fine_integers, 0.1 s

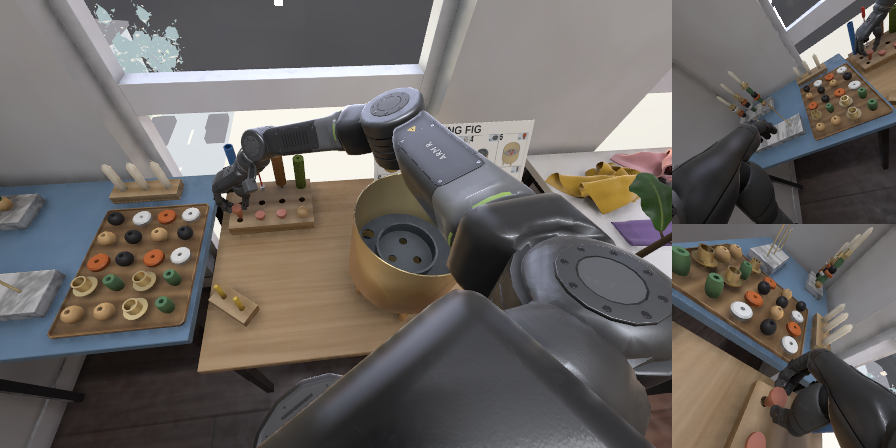R 613 -124 97, 2 -1 -100, 57 82 1, 20, tips 15 29 124, 24 65 126, 6 63 125, -10 41 61, -21 40 55. L 373 403 338, -1 0 -100, -97 26 0, 96, tips 14 31 112, 21 -124 112, 4 -125 113, -13 -125 110, -29 -121 89. Base. Head -36 52. Camera 66 -42 675, 48 -37 -80, -59 -81 2
61312,-12418,9687,9313,29759,24,1986,1458,2887,12439,2410,6455,12563,646,6292,12474,-956,4127,6082,-2133,4009,5504,37330,40339,33797,19118,-24841,-4,9600,1450,3080,11241,2126,-12402,11196,436,-12463,11331,-1267,-12507,10992,-2935,-12064,8871,0,0,0,-6290,9035

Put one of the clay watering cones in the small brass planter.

58137,-13919,14584,9054,29845,8,454,1758,4687,11939,2236,5370,12275,572,5610,12276,-1056,4127,5882,-2121,4063,5407,37315,40326,33819,19122,-24845,1,9600,1454,3088,11238,2120,-12430,11116,439,-12464,11326,-1264,-12509,10987,-2916,-12104,8836,1,-3,0,-6274,9035
